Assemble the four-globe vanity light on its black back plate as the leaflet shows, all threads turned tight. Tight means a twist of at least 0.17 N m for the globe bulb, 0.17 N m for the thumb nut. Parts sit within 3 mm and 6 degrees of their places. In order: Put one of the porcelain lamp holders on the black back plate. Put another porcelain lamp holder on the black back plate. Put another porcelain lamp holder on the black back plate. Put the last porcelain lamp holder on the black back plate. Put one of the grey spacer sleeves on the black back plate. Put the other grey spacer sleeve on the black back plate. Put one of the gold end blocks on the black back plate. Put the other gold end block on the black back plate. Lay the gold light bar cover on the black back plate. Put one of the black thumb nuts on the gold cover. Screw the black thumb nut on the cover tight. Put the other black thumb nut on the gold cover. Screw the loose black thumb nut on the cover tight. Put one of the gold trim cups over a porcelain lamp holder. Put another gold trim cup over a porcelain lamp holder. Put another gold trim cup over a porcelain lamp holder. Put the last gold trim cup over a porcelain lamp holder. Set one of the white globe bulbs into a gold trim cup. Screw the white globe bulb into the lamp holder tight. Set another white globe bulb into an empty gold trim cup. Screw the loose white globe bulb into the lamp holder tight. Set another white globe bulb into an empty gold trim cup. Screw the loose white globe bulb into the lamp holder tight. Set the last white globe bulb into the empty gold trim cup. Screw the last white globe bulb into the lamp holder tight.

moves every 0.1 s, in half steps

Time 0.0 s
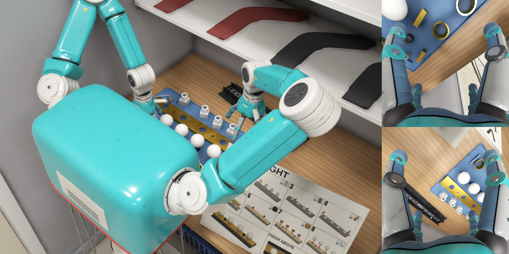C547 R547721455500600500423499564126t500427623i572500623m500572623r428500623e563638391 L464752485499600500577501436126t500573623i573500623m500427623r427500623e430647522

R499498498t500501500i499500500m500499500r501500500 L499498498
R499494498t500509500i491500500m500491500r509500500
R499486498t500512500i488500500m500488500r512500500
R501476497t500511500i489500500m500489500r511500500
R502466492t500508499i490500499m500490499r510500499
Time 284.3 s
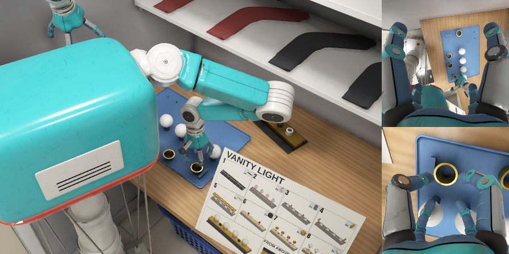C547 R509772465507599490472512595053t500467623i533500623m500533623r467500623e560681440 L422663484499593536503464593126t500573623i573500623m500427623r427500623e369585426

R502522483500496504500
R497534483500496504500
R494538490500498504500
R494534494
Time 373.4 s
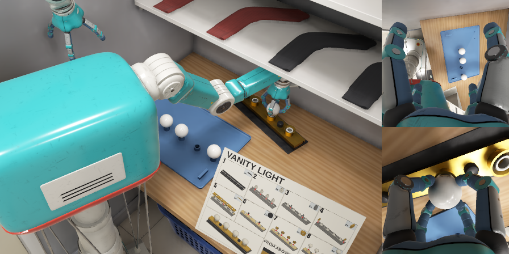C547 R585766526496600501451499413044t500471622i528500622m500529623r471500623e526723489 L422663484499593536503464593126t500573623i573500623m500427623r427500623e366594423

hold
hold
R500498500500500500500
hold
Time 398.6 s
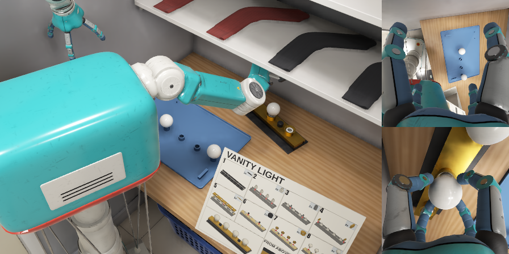C547 R569765546500600503405501468050t500468623i531500623m500532623r469500623e547709475 L422663484499593536503464593126t500573623i573500623m500427623r427500623e366594423

R500498500500510500500t500504500i495500500m500496500r501500500
R500498500500520500500t500500501i499500500m500499500r502500500
R500498500500536500500t500504499i493500498m500493498r508500498
R500500500500566500500t500509497i486500495m500487496r515500495
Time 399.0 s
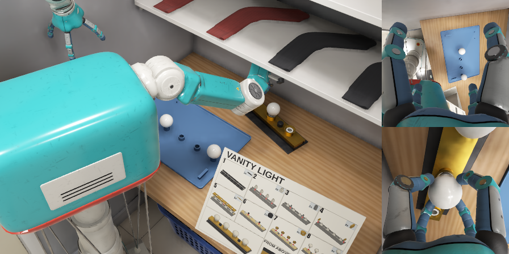C547 R569765546501600502401501490048t500469623i530500623m500530623r469500623e546709475 L422663484499593536503464593126t500573623i573500623m500427623r427500623e367594423

R500500500501592502500t500512495i482500493m500483494r519500493
R499498498501604502500t500511496i483500494r517500494
R499498498501606502500
R500500500501606502500r517500494
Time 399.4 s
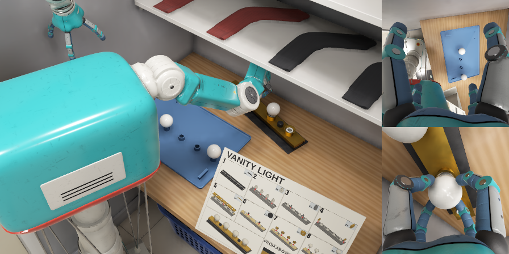C547 R569765546500600503422498563046t500470622i529500623m500529623r470500623e543713476 L423663484499593536503464593126t500573623i573500623m500427623r427500623e367594423

R502500499500606500500
R499500498500606500500
R499500498503608501500e474526515
R501500497501606502500
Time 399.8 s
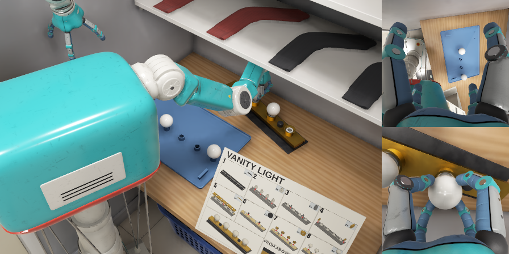C547 R570765546500600503491497600046t500471622i529500623m500529623r470500623e539717479 L422663484499593536503464593126t500573623i573500623m500427623r427500623e366594423

R500500500500606500500
R500500500500604500500
R501500497501606502500
R501500497501608502500
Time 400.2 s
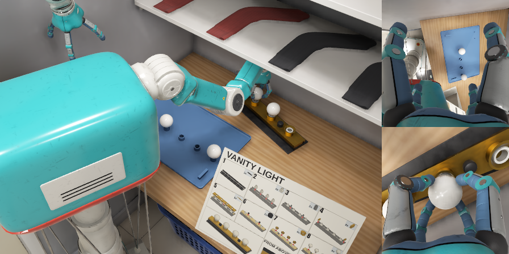C547 R570764546500600503565498576046t500471622i529500623m500530623r470500623e533720482 L422663484499593536503464593126t500573623i573500623m500427623r427500623e366594423

R500500500500606500500
R499500498500606500500
R499500498500606500500
R500500500500604500500
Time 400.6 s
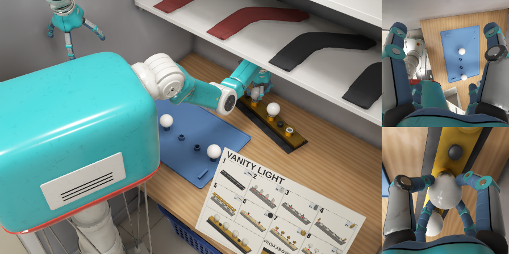C547 R570764547500600502600500507046t500471622i529500623m500530623r470500623e527722487 L422663484499593536503464593126t500573623i573500623m500427623r427500623e366594423

R499500498502606499500
R499500498502606499500
R500500500500606500500
R500500500500606500500
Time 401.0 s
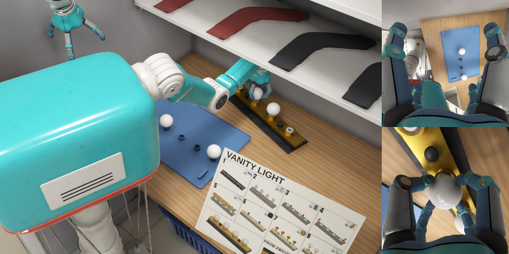C547 R570764547500600503574502433046t500471622i529500623m500530623r471500623e522723492 L422663484499593536503464593126t500573623i573500623m500427623r427500623e366594423

R500500500500606500500
R500498500500606500500
R500498500500606500500
R500498500500606500500
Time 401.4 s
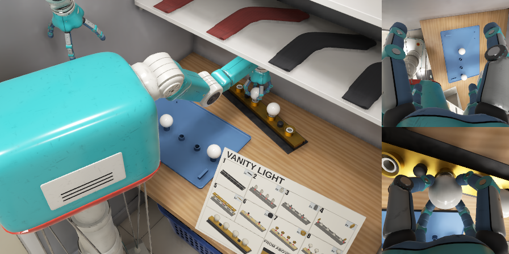C547 R571764546500600503503503400046t500471622i529500623m500529623r471500623e516722498 L422663484499593536503464593126t500573623i573500623m500427623r427500623e366594423

R500498500500606500500
R498498501499606498500
R498498501499598498500e468476541
R498498501500562500500
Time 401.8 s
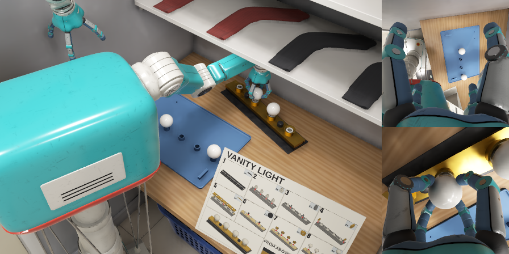C547 R571764546500600503435502424045t500470622i530500623m500529623r471500623e510718505 L423663484499593536503464593126t500573623i573500623m500427623r427500623e366594423

R498498501500522500500
hold
hold
R500498500500496500500t500505499i491500498m500492498r508500498e497494506
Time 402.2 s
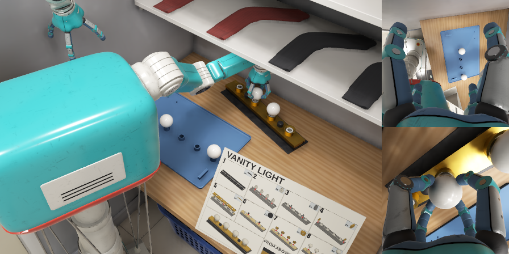C547 R571764546501600502432502427046t500470622i530500623m500529623r471500623e509717506 L423663484499593536503464593126t500573623i573500623m500427623r427500623e366594423

R499498498500490500500t500501500i499500500m500499500r501500500e494492510
R500498500500474500500t500499500i501500500m500502500r499500500e497496506
R500500500500452500500t500497500i503500500m500503500r497500500
R502500499500424500500
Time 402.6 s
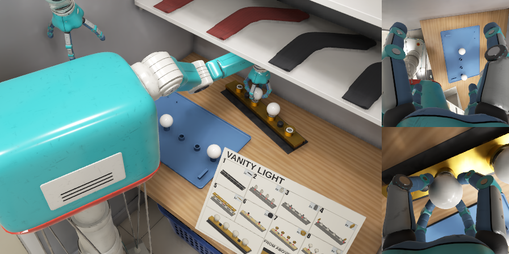C547 R570765546500600502453502412051t500468623i533500623m500532623r469500623e509717507 L422663484499593536503464593126t500573623i573500623m500427623r427500623e366594423

R503498498500402500500
R502498499500394500500
R501498497500394500500m500501500r499500500
R501496497500394500500r499500500
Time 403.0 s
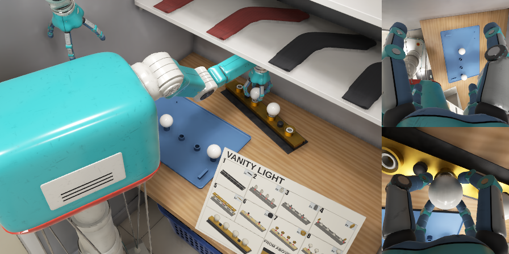C547 R570765546501600502530502405053t500467623i533500623m500533623r467500623e512720502 L422663484499593536503464593126t500573623i573500623m500427623r427500623e366594423

R502496499500392500500m500501500
R502498499500394500500r499500500
R501498497498394501500
R501498497498394501500i501500500
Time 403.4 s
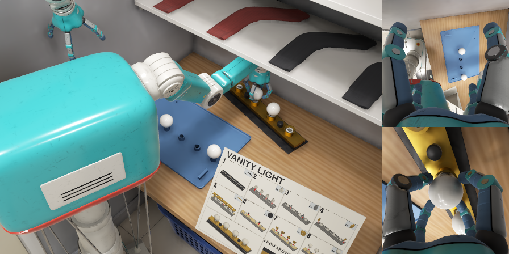C547 R570765546501600502590500456053t500467623i534500623m500533623r466500623e517723497 L422663484499593536503464593126t500573623i573500623m500427623r427500623e366594423

R502498499500394500500
R502498499501394502500e534504467
R502498499501394502500
R501498497500394500500t500499500
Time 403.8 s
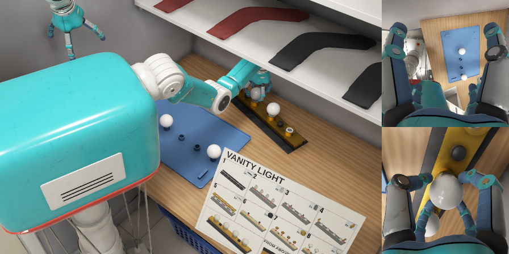C547 R570765546500600503594499535053t500467623i534500623m500533623r466500623e523723490 L423663484499593536503464593126t500573623i573500623m500427623r427500623e366594423

R502498499500392500500m500501500
R500498500500392500500
R500498500500392500500
R502496499500394500500
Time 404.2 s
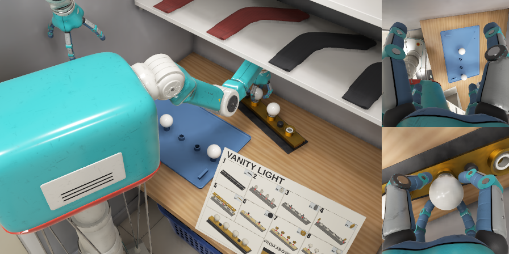C547 R570765546500600503539497592055t500466623i534500623m500534623r466500623e529722485 L422663484499593536503464593126t500573623i573500623m500427623r427500623e366594423

R501498497500394500500
R502498499499394498500
R500498500499394498500
R500498500498394501500
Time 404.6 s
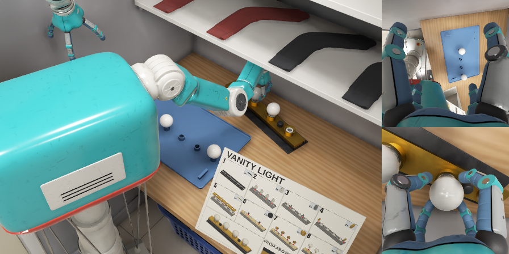C547 R570765546501600502461498592055t500466623i534500623m500534623r466500623e536720480 L422663484499593536503464593126t500573623i573500623m500427623r427500623e366594423

R500498500498394501500
R502496499500394500500
R500496500500392500500
R500496500500392500500e517484490
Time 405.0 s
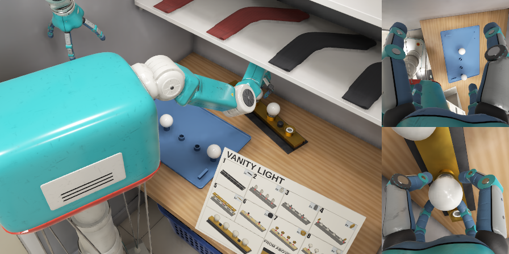C547 R570765546500600502406499535055t500466623i534500623m500534623r466500623e541715477 L422663484499593536503464593126t500573623i573500623m500427623r427500623e366594423

R500498500499394498500
R500498500499394498500
R500498500500392500500
R501498497500394500500
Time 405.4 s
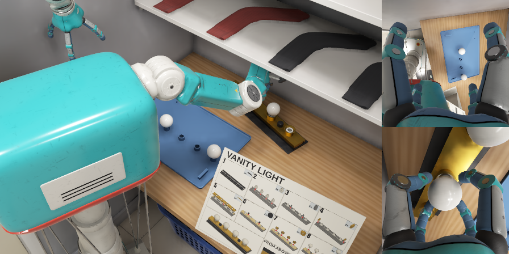C547 R569766546500600503410501457055t500466623i534500623m500534623r466500623e545711475 L422663484499593536503464593126t500573623i573500623m500427623r427500623e366594423

R500498500499400498500
R500498500499438498500
R500496500500478500500
hold
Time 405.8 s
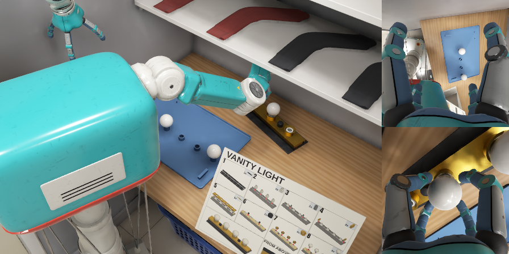C547 R569766546500600503432502426055t500466623i534500623m500534623r466500623e547708475 L422663484499593536503464593126t500573623i573500623m500427623r427500623e366594423

hold
Rt500504500i496500500m500496500r504500500
R500496500500502500500i495500500m500495500r505500500
R500496500500506500500t500504500i495500500r505500500
R500496500500510500500t500504500i495500500m500495500r502500500
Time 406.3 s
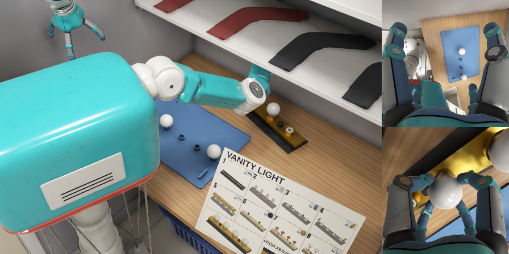C547 R569765546500600503430502428049t500469623i531500623m500531623r469500623e547708475 L422663484499593536503464593126t500573623i573500623m500427623r427500623e366594423

R500498500500520500500t500502499i496500499m500497499r504500499
R500498500500536500500t500506498i490500497m500490497r511500497e489512504
R500498500501568502500t500510496i484500494m500484494r517500494
R500498500501594502500t500511496i483500493m500483494r518500493
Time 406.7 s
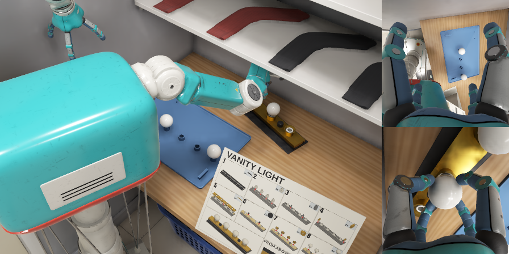C547 R569765546500600503408501460046t500470622i529500623m500529623r470500623e545711476 L422663484499593536503464593126t500573623i573500623m500427623r427500623e366594423

R501498497501606502500i484500494r517500494
R499498498503610501500t500510497m500485495
R500498500500610500500
R500498500500608500500e476522514
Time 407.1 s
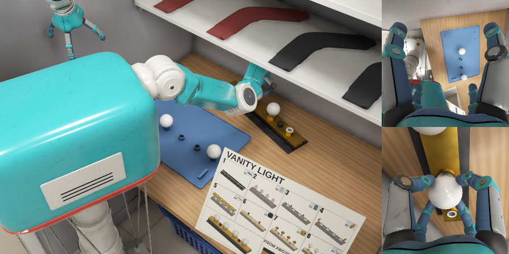C547 R570765546500600502408499540045t500471622i529500623m500529623r471500623e542714477 L422663484499593536503464593126t500573623i573500623m500427623r427500623e366594423

R500498500501608502500
R499498498501610502500
R501498497500608500500
R502500499500608500500
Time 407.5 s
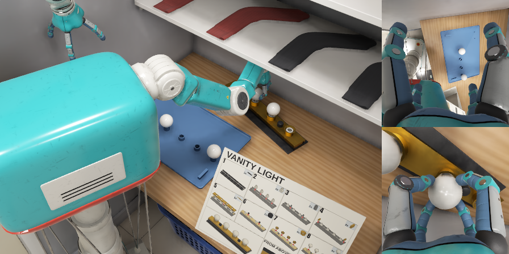C547 R570765546500600502466498594045t500471622i529500623m500529623r471500623e537719480 L423663484499593536503464593126t500573623i573500623m500427623r427500623e366594423

R500500500500610500500
R499498498502610499500
R499500498502608499500e468516520
R502500499501608502500
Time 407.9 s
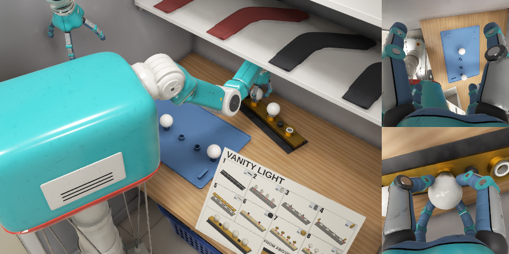C547 R570765547500600502546498589045t500471622i529500623m500529623r471500623e531722484 L423663484499593536503464593126t500573623i573500623m500427623r427500623e366594423

R499498498501608502500
R499500498500608500500
R500500500500610500500
R499498498500608500500
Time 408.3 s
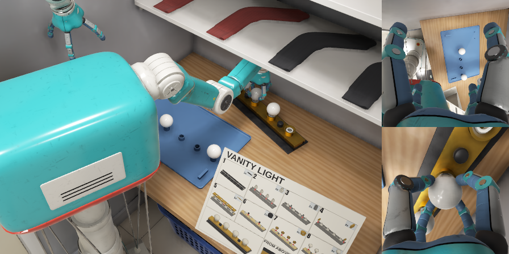C547 R570765547500600502596500527045t500471622i529500623m500529623r471500623e525723489 L422663484499593536503464593126t500573623i573500623m500427623r427500623e367594423

R499498498500608500500
R500498500499608498500
R500498500499608498500
R499498498502608499500
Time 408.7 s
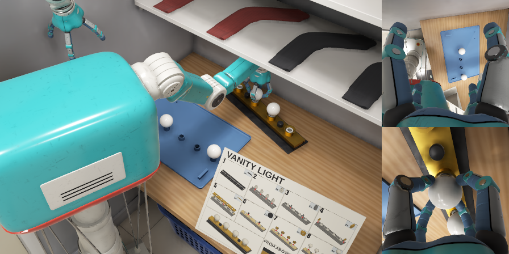C547 R570765546500600502585501448045t500471622i529500623m500529623r471500623e519722495 L422663484499593536503464593126t500573623i573500623m500427623r427500623e367594423

R500498500502608499500
R500498500500608500500
R500498500500608500500
R500498500500608500500
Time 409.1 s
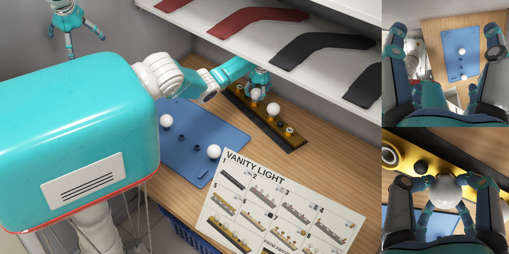C547 R571765546500600503520503402045t500471622i529500623m500529623r471500623e514721500 L422663484499593536503464593126t500573623i573500623m500427623r427500623e367594423

R500498500499608498500
R500498500499608498500
R500498500500608500500
R500496500500600500500e482478529
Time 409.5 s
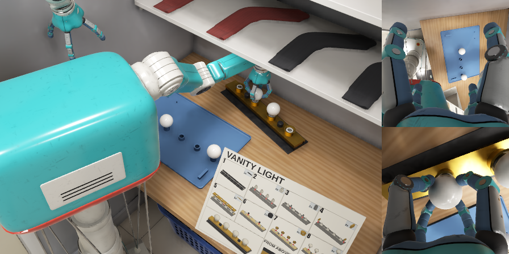C547 R571765546500600503443502418045t500471622i529500623m500529623r471500623e510717506 L422663484499593536503464593126t500573623i573500623m500427623r427500623e367594423

R500496500500564500500
hold
hold
hold
R500496500500498500500t500505499i492500498m500492498r508500498
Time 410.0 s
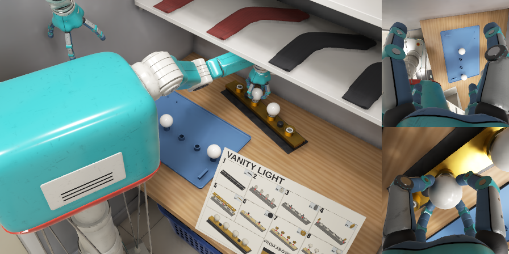C547 R571765546500600503428502430045t500471622i529500623m500529623r471500623e508715508 L423663484499593536503464593126t500573623i573500623m500427623r427500623e366594423

R500496500500492500500t500499500i499500500m500499500r501500500
R500498500500474500500t500498500i501500500m500501500r499500500
R500498500500454500500t500497500i502500500m500503500r497500500
R499498498498428501500i502500500
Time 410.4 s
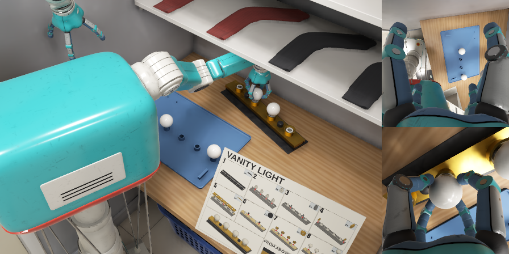C547 R571765547501600503443503418050t500469623i532500623m500531623r469500623e509716507 L422663484499593536503464593126t500573623i573500623m500427623r427500623e366594423

R501498497498408501500
R501500497500400500500
R501500497500400500500
R502498499500400500500i501500500m500501500r499500500
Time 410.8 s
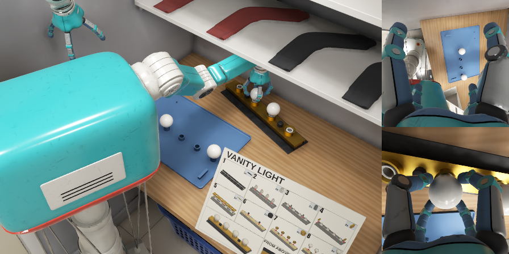C547 R571765546501600502511502401052t500467623i533500623m500533623r467500623e512720503 L422663484499593536503464593126t500573623i573500623m500427623r427500623e366594423

R500498500501398502500
R499498498501400502500t500499500
R501496497500400500500i501500500r499500500
R501498497500398500500
